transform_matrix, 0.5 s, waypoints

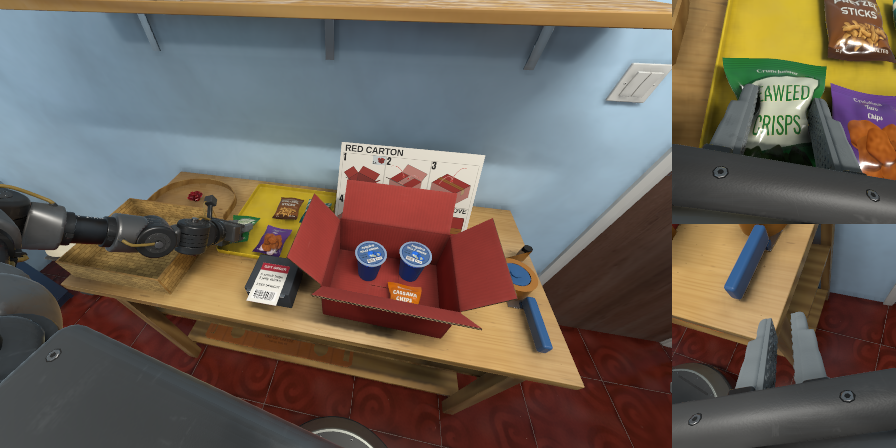R 423 -507 143, 63 46 -62, 59 -81 0, 14. L 560 505 61, 80 4 -60, 5 -100 0, 43. Base. Head 20 46. Camera 127 27 653, 65 23 -72, 34 -94 0
right matrix: 0.501 0.589 0.635 0.423 0.362 -0.808 0.464 -0.507 0.786 -0.002 -0.618 0.143; gripper: 0.014
left matrix: 0.600 0.049 0.798 0.560 0.029 -0.999 0.040 0.505 0.799 0.000 -0.601 0.061; gripper: 0.043
base: 0.000 0.000 0.000
head: 0.343 0.801

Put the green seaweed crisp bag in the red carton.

right matrix: 0.501 0.589 0.635 0.422 0.362 -0.808 0.464 -0.508 0.786 -0.002 -0.618 0.143
left matrix: 0.600 0.049 0.798 0.561 0.028 -0.999 0.040 0.505 0.799 -0.002 -0.601 0.097
head: 0.340 0.799
